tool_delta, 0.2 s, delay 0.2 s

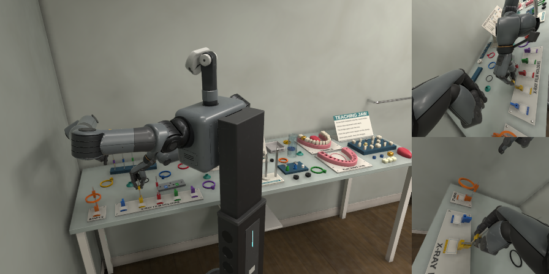R -373 813 1291, -1 99 -14, -99 2 17, 0, tips 16 37 123, 24 56 125, 6 45 63, -14 43 56. L -508 647 1247, 0 100 -1, -38 -1 -92, 0, tips 24 -43 81, 23 -47 124, 6 -44 75, -13 -40 67. Base. Camera 1754, -2 40 92, 100 4 0

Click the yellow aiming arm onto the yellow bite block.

R503497514500500500500t508524490i498474487m500500500r500499501 L500500500t500499499i500499500m500500500r500500500 B500500500
